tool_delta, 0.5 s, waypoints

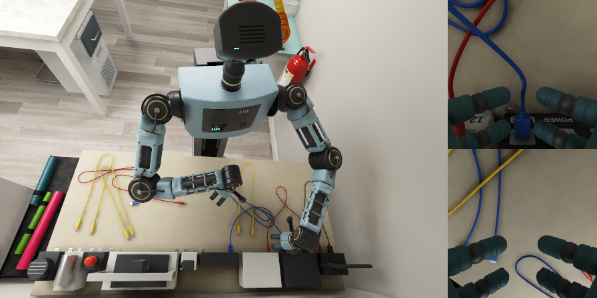R 114 884 238, 0 100 0, -65 0 -76, 26, tips 19 -21 109, 19 21 109, -19 21 109, -19 -21 109. L 384 950 45, 1 100 -2, 100 -1 -1, 21, tips 19 20 109, 19 -18 109, -19 -19 109, -19 19 109. Base. Camera 984, 11 88 46, 99 -13 0

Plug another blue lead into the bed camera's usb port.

R499499500500500500499t500500500i500500500m500500500r500500500 L537529434501502500505t500502501i500496500m500498500r500503501 B500500501
